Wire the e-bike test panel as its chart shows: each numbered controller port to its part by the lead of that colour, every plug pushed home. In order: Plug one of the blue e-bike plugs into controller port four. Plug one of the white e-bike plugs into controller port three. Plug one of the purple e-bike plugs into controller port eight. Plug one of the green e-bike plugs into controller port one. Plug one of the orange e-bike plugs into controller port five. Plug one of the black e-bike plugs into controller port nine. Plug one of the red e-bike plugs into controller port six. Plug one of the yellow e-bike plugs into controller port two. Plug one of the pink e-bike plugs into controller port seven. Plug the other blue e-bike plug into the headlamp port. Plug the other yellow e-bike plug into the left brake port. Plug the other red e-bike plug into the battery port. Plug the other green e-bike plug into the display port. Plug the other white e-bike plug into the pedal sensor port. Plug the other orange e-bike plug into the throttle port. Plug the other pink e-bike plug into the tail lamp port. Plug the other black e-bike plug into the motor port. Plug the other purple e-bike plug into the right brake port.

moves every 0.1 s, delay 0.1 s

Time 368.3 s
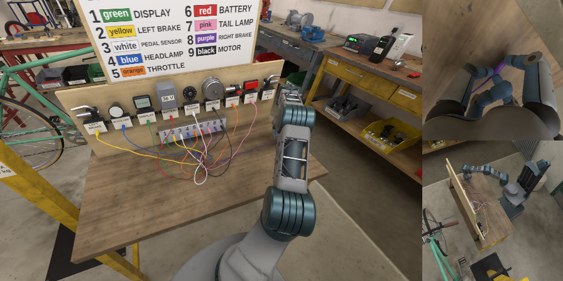C544 R590661419506599489525488404003t500490657i546500657m500511656r523500598e563584360 E473543

R497487501502499490500
R498487500502499490500
R497489500502498491500
R498492500501499493500
R499495500501500496500
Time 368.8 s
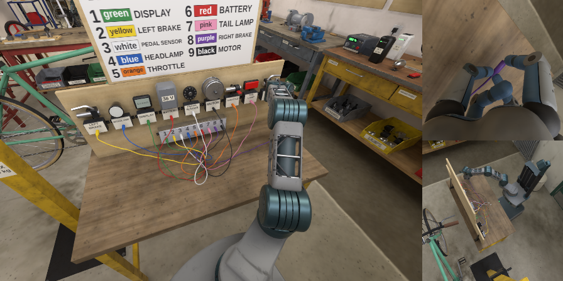C544 R589655420522597494525488404003t500490657i546500657m500511656r523500598e555578359 E473543

R499498501500500498500
hold
hold
hold
hold
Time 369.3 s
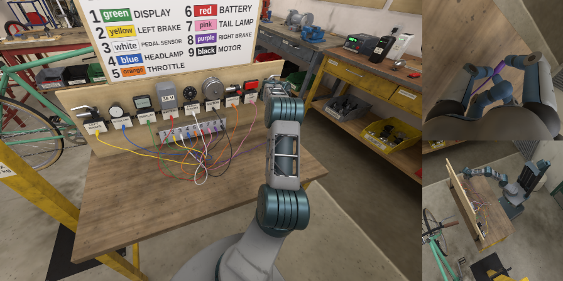C544 R589654420526596494525488404003t500490657i546500657m500511656r523500598e552577360 E473543

Ri489500500
R500500500i493500502
Ri493500502
Ri492500501
Ri490500500
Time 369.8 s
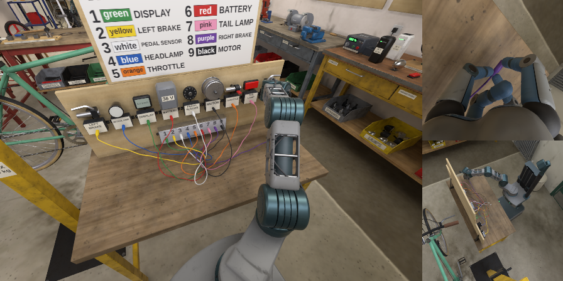C544 R589654420526596494525487404003t500489657i538500659m500511656r523500598e552577360 E473543

Ri489500499
Ri488500498
hold
hold
hold
